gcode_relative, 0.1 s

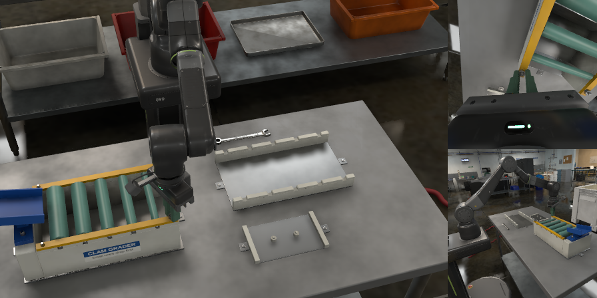R 705 -144 133, 0 1 -100, -91 -40 0, 12. Base. Camera 1532 -278 1167, -68 21 -70, 28 96 2

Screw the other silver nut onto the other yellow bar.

G91 G1 X0.6 Y-0.1 Z-0.1 A0.1 B-0.1 C-11.6 S0.0
